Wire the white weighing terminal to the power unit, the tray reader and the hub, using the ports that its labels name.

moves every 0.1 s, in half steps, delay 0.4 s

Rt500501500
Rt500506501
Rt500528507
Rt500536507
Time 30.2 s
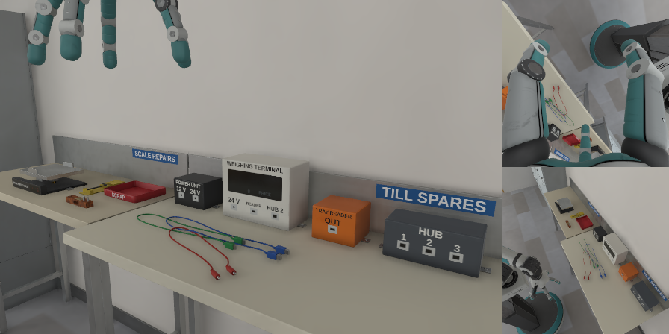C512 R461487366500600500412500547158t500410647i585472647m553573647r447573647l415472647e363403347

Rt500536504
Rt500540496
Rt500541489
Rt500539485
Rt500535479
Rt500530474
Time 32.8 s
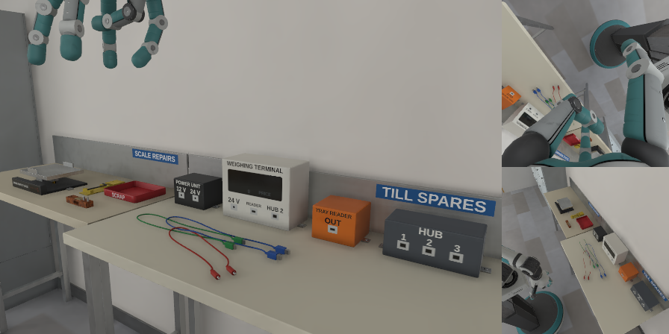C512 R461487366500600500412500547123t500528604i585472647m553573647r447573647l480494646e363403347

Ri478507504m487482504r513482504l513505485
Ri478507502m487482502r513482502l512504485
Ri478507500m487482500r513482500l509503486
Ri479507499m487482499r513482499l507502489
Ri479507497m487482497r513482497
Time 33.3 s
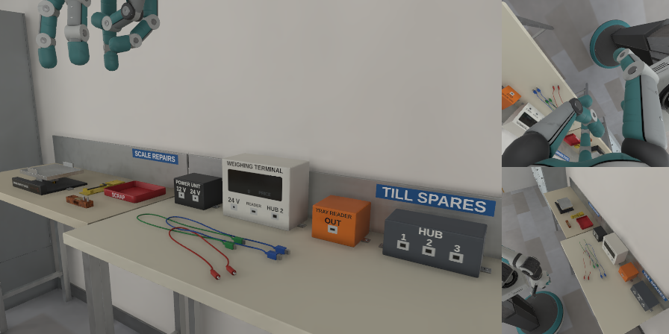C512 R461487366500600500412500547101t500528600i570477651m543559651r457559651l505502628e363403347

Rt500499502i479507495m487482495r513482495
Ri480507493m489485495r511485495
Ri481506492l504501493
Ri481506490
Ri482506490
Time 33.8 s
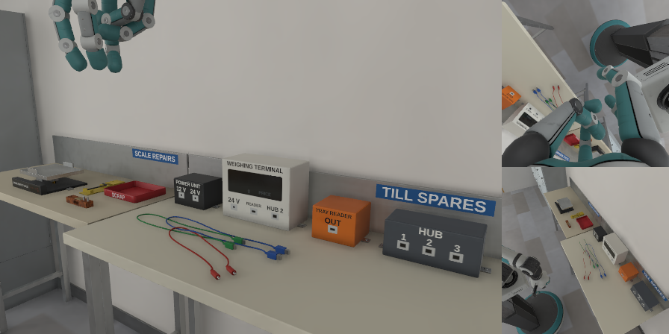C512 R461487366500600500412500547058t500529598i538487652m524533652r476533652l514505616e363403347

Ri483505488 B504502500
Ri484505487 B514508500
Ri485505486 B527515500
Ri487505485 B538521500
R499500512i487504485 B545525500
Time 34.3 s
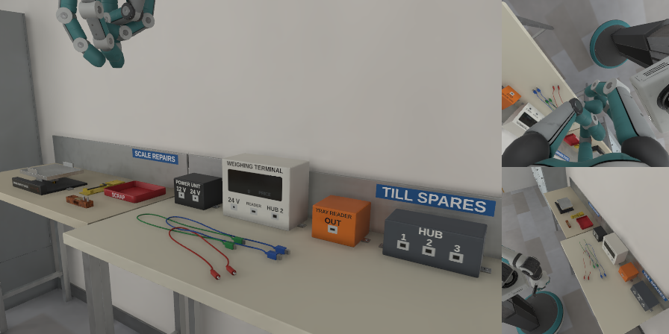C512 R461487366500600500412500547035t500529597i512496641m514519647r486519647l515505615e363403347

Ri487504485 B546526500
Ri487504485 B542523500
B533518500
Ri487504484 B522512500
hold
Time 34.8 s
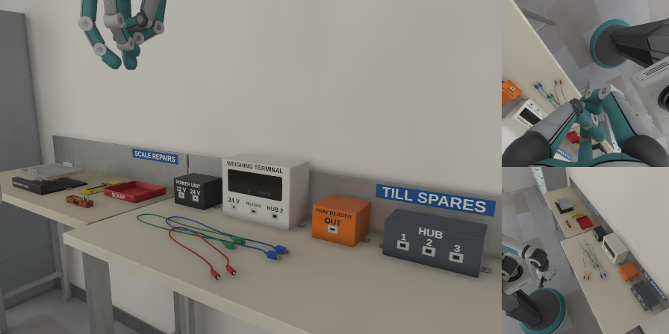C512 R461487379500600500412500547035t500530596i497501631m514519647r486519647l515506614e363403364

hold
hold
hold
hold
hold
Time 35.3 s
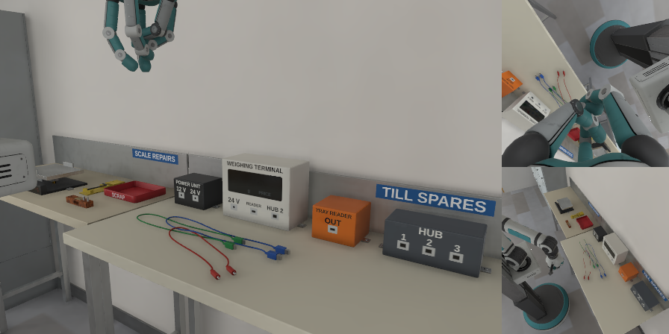C512 R460487401500600500412500547035t500530595i497502630m514519647r486519647l515506614e362403381

hold
hold
R502502502
R504514522498500496500
R508530545495502492500
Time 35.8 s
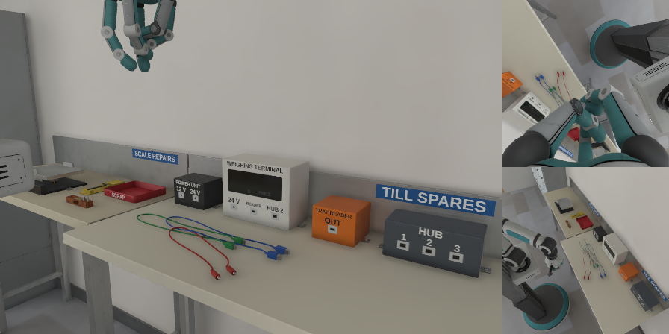C512 R460487400500600500412500547035t500530595i497502630m514519647r486519647l515506613e362403381

R510546567493502489500
R514558583491502487500
R514562589491502485500
R516564589492504483500
R514564587495504484500
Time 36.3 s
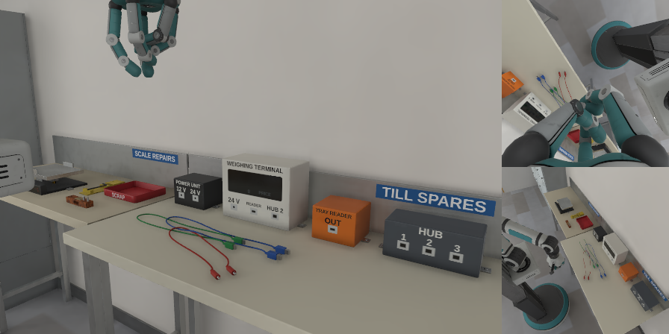C512 R461490404503600498412503547035t500530594i497502630m514519647r486519647l515506613e364403380

R514566587493502485500
R514566587493502485500
R514568587493502485500
R514568583493502487500
R514568583495502486500
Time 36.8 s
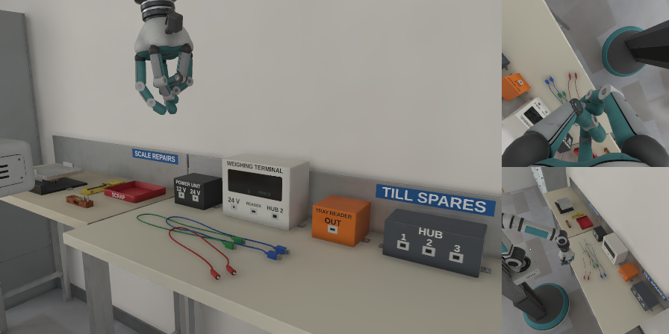C512 R465506427516598489415519549035t500530595i497502630m513519647r487519647l515506613e378401383

R514568583495504486500
R513570581493504485500
R513570581493502485500
R511570579495502486500
R511570579495502486500
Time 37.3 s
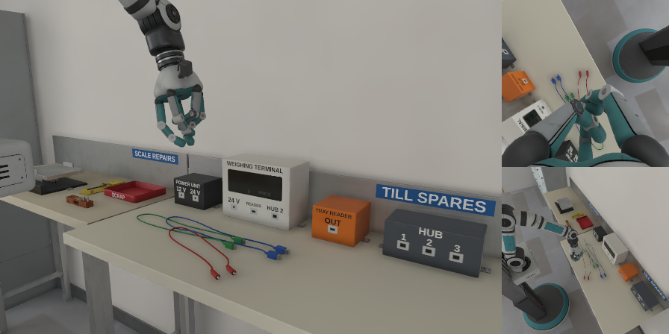C512 R469523447526595481419532548035t500530594i497502630m513519647r487519647l515506613e396405402

R513572577493502487500
R513574577493502487500
R513574575495502486500
R511574575495502486500
R511576573493502487500
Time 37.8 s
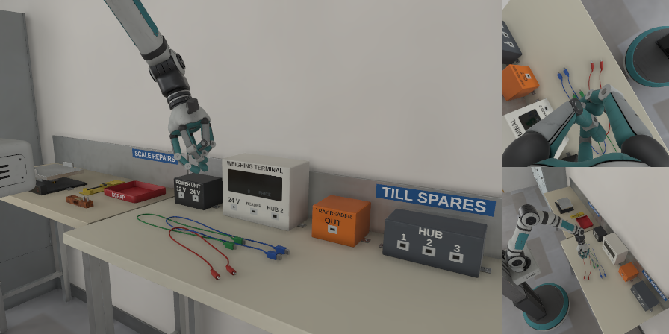C512 R473544472538588473426547548035t500530595i496502630m513519647r487519647l515506613e408418427

R511578571493500487500
R510578569495500486500
R509572559495502488500
R508564545495502492500
R507548530497500494500
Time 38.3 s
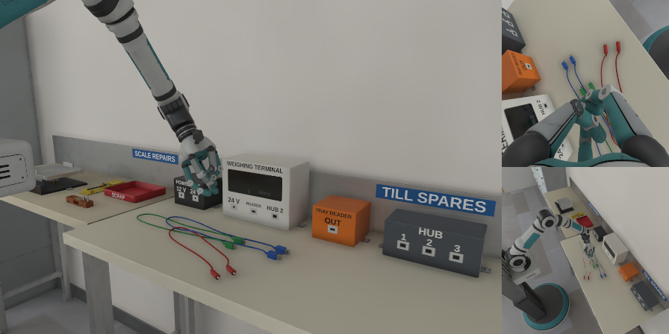C512 R477564493548581466433559546035t500530595i497502630m513519647r487519647l515506613e413441450

R506536518
R503522508
R502512502
R502504498
hold
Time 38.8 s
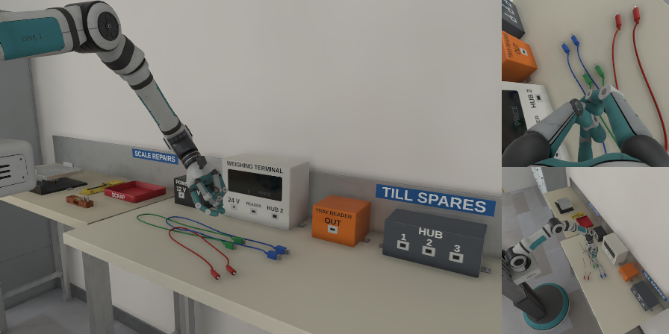C512 R479582507554574460439567543035t500530594i496502630m513519647r487519647l515506613e414467462

hold
hold
R500498498
hold
hold
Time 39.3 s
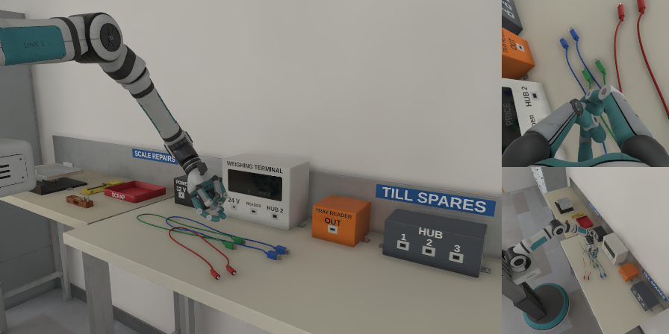C512 R480586509555574461440567543035t500530595i496502630m513519647r487519647l515506613e414471463

hold
hold
hold
R502496496
R501496494
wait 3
Rm496495500r504494500
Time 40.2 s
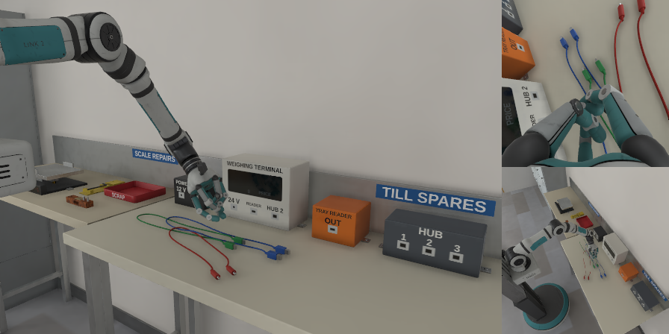C512 R480585509555574461440567543035t500530595i496502630m513519647r487519647l515506613e414471463

hold
hold
hold
hold
hold
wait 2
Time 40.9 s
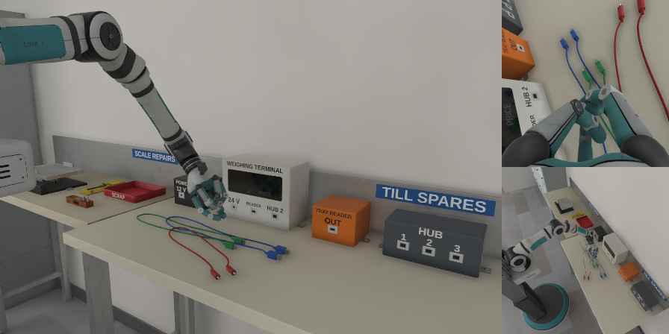C512 R480585508555574461440567543027t500530595i496502630m510514647r490513647l515506613e414471463

hold
R511504491
R520510482
R530518475
R535520471
R539522468
R537522470
R532520473
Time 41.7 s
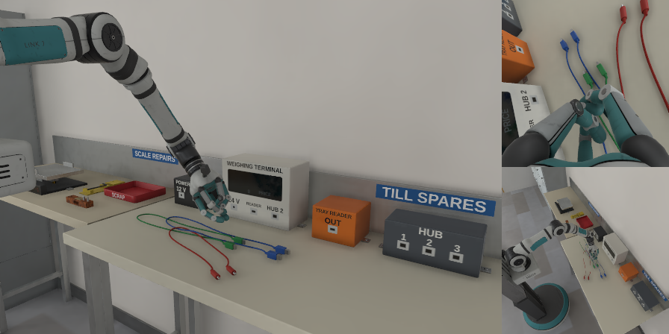C512 R482587507555574461440567543026t500530594i496502630m510514647r491513647l515506613e416471463

R524516480
R515514487
R505516493
R500516498
R498512500
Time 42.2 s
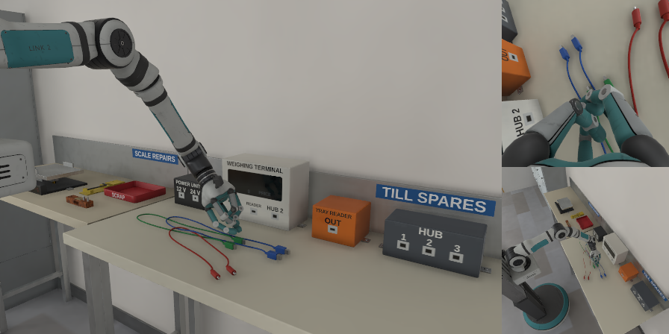C512 R491593499554574461440567543026t500530595i496502630m510514647r491513647l515506613e422474460

R498506498m500499500r500502501
R500504498m499500500r499506502
Rm498502501r499509503
Rm497503501r499513504
R502502496m496505501r498516505
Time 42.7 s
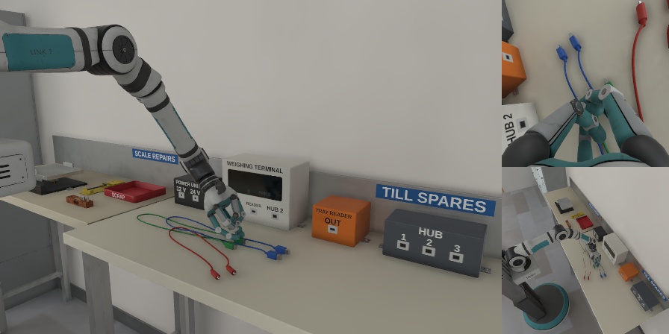C512 R493597499555574461440567543024t500530595i496502630m510512646r491510645l515506613e423478460

R506502495m496506501r498519506
R511504493
R521506492
R527508487m499499499r499500501
R529510485m499497499r500498501
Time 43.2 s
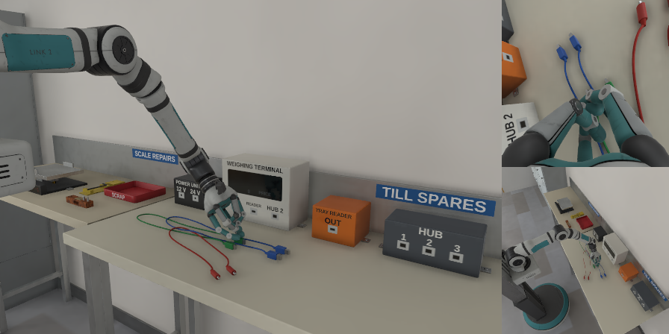C512 R493597498555574461440567543025t500530595i496502630m510513647r491511646l515506613e423478460

R525506486m499496498r503497500
R519498490m499496498r505497499
R514496495m500499500r503499499
Rm500501500r500500499
R504498498m501502501r499501500
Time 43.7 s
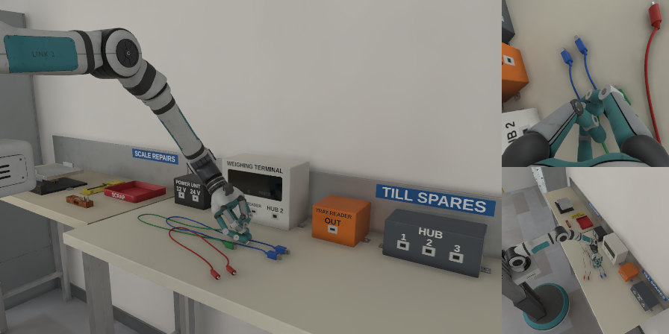C512 R498597497555574461439567543027t500530595i496502630m510513647r488514647l515506613e425480459

Rm500502501
hold
R500496496r499501500
R500486496
R498474496
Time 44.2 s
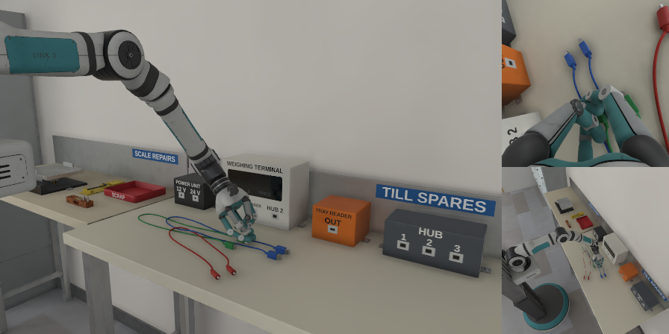C512 R501597496555574461440567543024t500530594i496502630m509512646r491512647l515506613e427481458

R489464491
R477456488
R462448499
R451450515
R461484530
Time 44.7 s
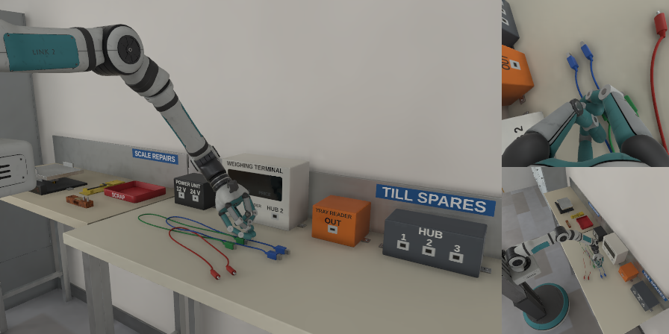C512 R501594496555574461440567543025t500530595i496502630m509513647r491513647l515506613e427478458

R477520536
R491536529
R497530516
R499518506
R500510502
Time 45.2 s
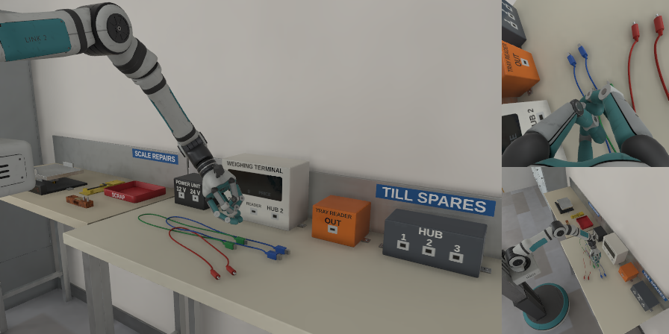C512 R492585499555574461440567543025t500530594i496502630m509513647r491513647l515506613e421468459

hold
hold
hold
R500498496
hold
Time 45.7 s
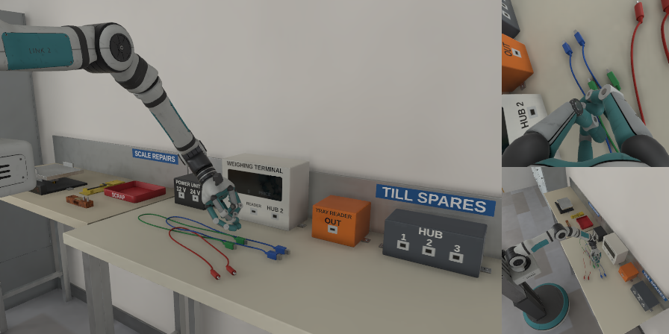C512 R490592504555574461440567543025t500530595i496502630m509513647r491513647l516506613e421477461

hold
hold
Rm504505500r496505500
hold
hold
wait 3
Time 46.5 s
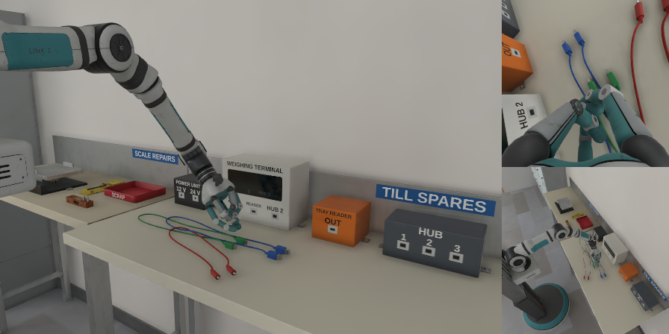C512 R490592503555574461440567543026t500530595i496502630m510514647r490514647l516506613e421477461

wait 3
R499506494500506500500
R497514492500510500500
R499518490500512500500
R499516490502512500500
R501516492502510500500
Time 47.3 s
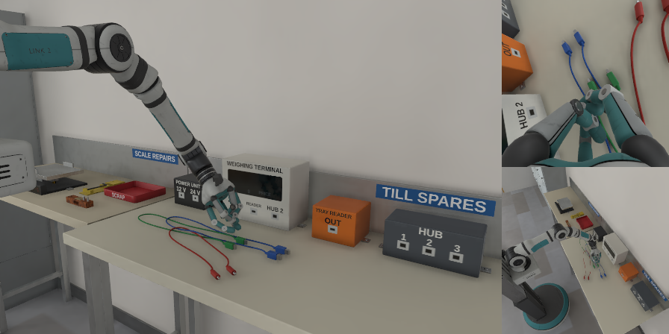C512 R490592503554574461440567543034t500530595i496502630m513518647r487518647l516506613e421477461

R503514494500506500500
R506510497500506500500
R508504503
R506504501500502500500
R506506497
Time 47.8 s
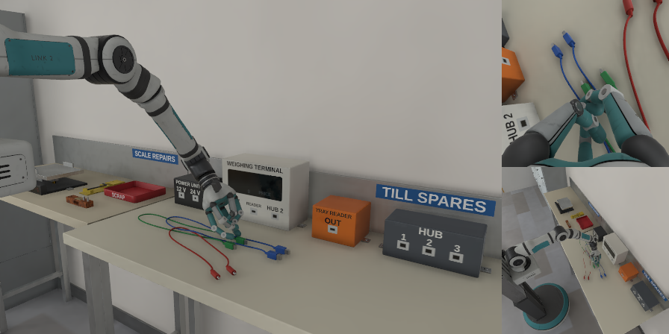C512 R490597502550574456444567549034t500530594i496502630m513518647r487518647l516506613e422483462

R504508496
R504506496
R504506496
hold
hold
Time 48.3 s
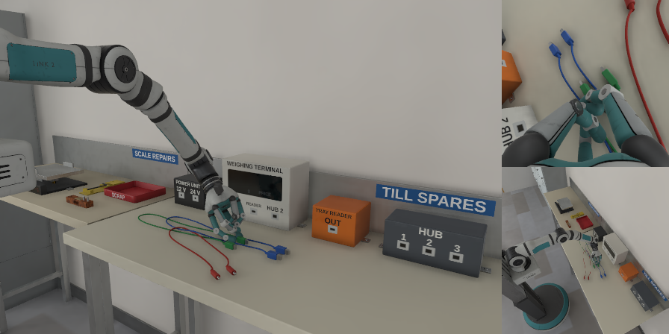C512 R492599502549574454446567550033t500530595i496502630m513517647r487517646l516506613e422487462

hold
Rm493494500r506493500
Rm488487491r507491498
Rm487486489r508490497
Rm487487489r510489494
Rm485489487r512491493
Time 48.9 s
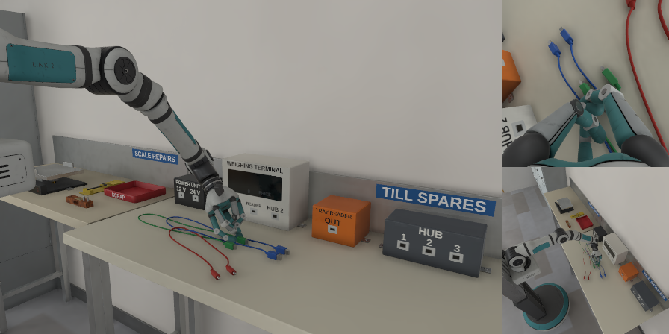C512 R492600502549574455445567550031t500530594i496502630m514516646r488516646l516506613e422488461

Rm483492487
Rm482493487
hold
R500498496
hold
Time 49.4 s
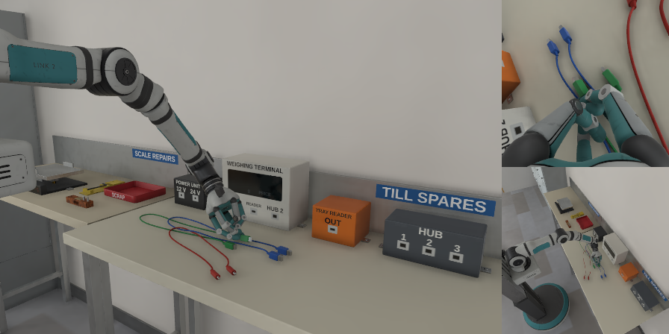C512 R492600502549574454446567550017t500530595i496502629m507503641r490505645l516506613e423489461

hold
R500498498
hold
R500492498
R500484498
R500476498r512495494
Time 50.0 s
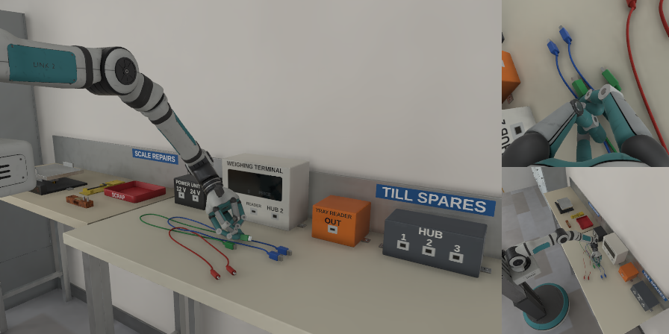C512 R492600502549574454446567550017t500530595i496502629m507503640r490505645l516506613e423488461

R500474496
R500470496
R502472498
R502482498
hold
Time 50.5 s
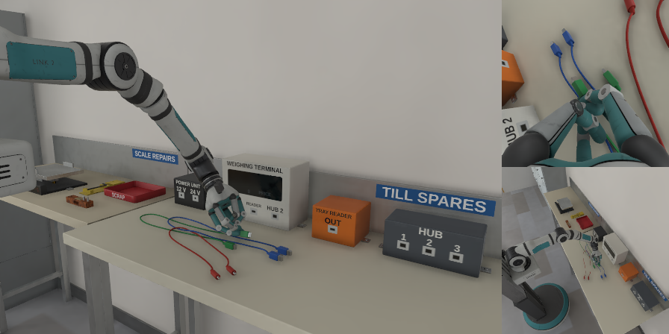C512 R492598502549574454446567550017t500530594i496502629m507503640r490505645l516506613e423486461

hold
R500498498
R498494496
R495476492
R493454487
R490430483
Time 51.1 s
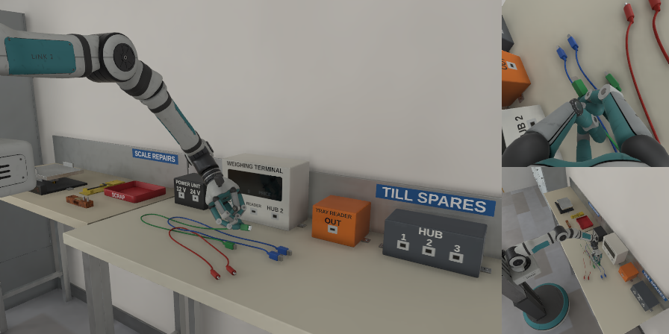C512 R492593502549574454446567550017t500530595i496502629m507503640r490505645l516506612e422481461

R486414477
R486408475
R486412477
R488428481i487504484
R493448485
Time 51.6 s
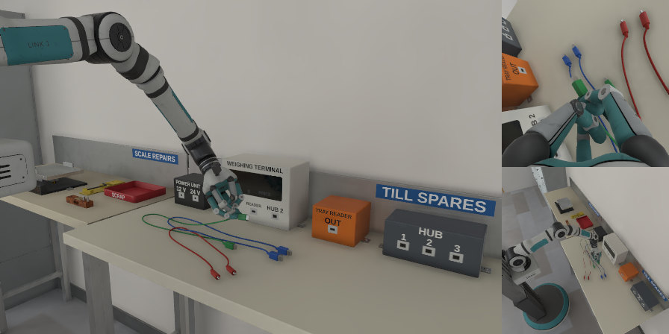C512 R490582499550574455446567550017t500530594i496502629m507503640r489505645l516506613e422472460

R497472490
hold
R500498498
hold
hold
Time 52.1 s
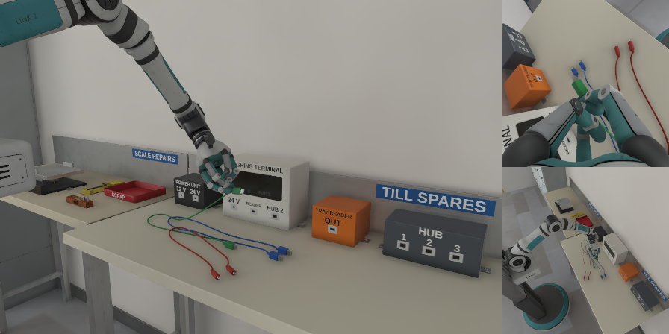C512 R487564495550574455446567550017t500530595i496502629m507503640r489505645l516506612e418452454

R500508498e502514502
R502524498e502530502
R502542498e502544502
R500550496e502550504
R500546496e502548502
R500540498e500546500
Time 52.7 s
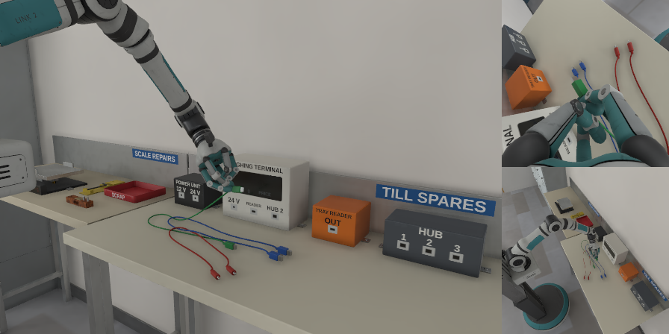C512 R487564495549574454446567550017t500530594i496502629m507503640r489505645l516506613e418452454

R500538498e500546500
R500532498e500542498
R500518498
hold
hold
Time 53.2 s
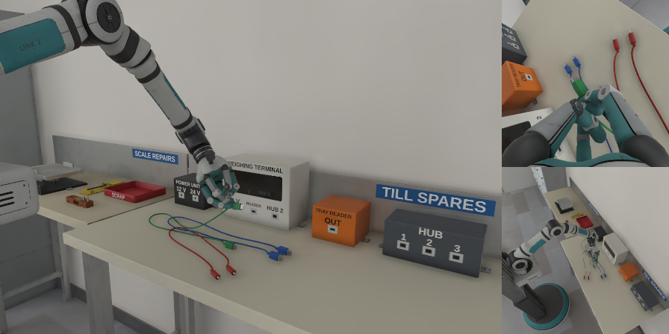C512 R487576495549574454446567550017t500530594i496501629m507503640r489505645l516506613e418464454

hold
hold
R500494502494494501500
R501488506488488501500
R501488510482480500500
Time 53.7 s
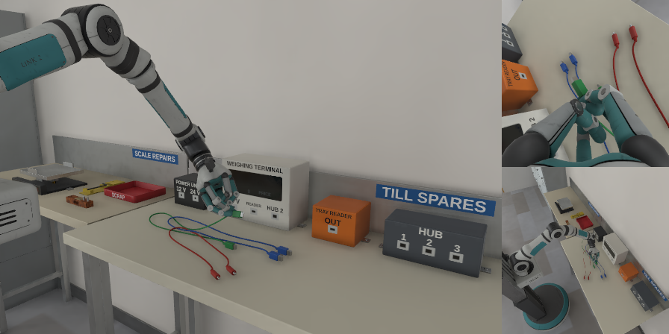C512 R487581495549574454446567550017t500530594i496502629m507503640r489505645l516506613e418469454

R499494512478476500500
R499496514474472500500
R499496514474472500500
R499500514474472500500
R499500516476472498500
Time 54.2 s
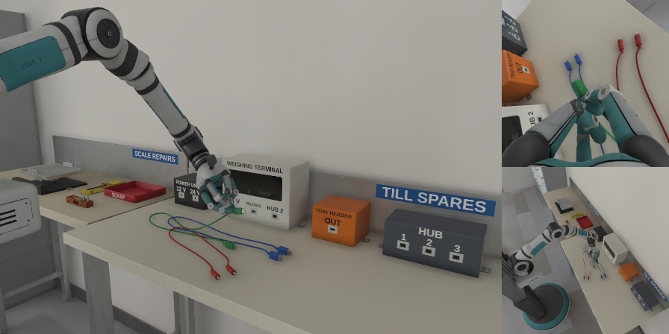C512 R487579496553571453442570540017t500530594i496501629m507503640r489505645l516506613e417470455

R499502514474472498500
R499502514474472500500
R499502516474472500500
R499504514476472500500
R497506514476472498500
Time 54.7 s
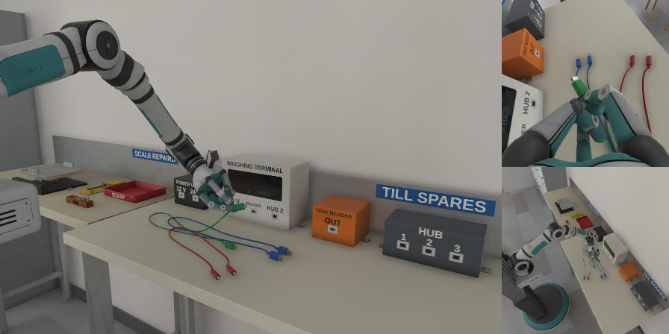C512 R487579501566558453435576503017t500530595i496502629m507503640r489505645l516506612e414476459

R497506514474472498500
R499506514474472500500
R499506514476472500500
R499508514476472500500
R499508514474472500500
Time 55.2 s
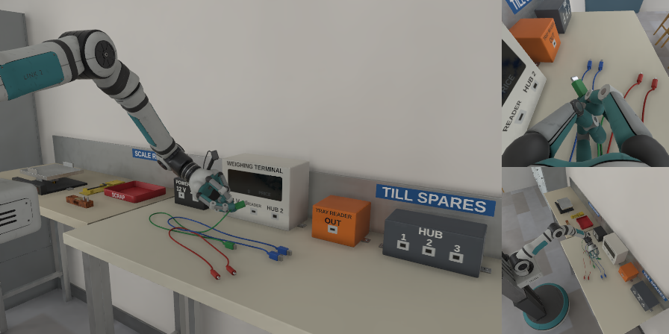C512 R487579506577549458438573472017t500530594i496501629m506503640r489505645l516506613e411480462

R499510514474472500500
R499510516476472500500
R501512516476472498500
R501512516474472498500
R501514516474472500500
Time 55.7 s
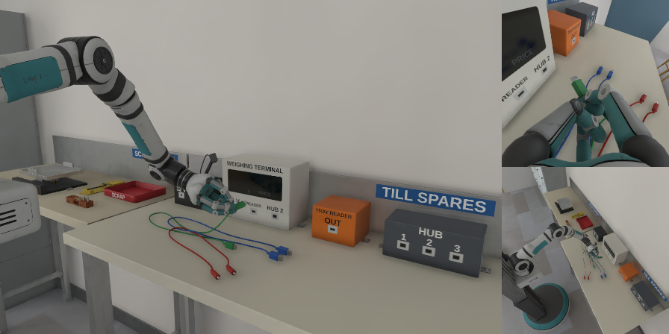C512 R487582511587539469451561438017t500530595i496502629m506503640r489505645l516506612e409483464

R504516518474472500500
R506518520476472500500
R508520521476474500500
R510520523478476500500
R510522523482480500500
